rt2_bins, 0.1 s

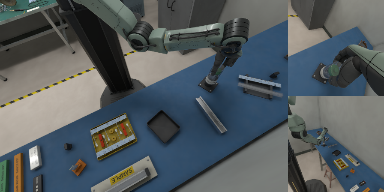R 386 596 140, 15 -12 -98, -50 85 -18, 48, tips 20 22 149, 31 89 150, 8 88 150, -14 51 67. Camera 736 188 689, -48 2 -88, 22 97 -9

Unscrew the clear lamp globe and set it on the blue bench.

0 127 128 128 127 128 158 182 128 128 128 128 128 128 128 128 128 128 128 128
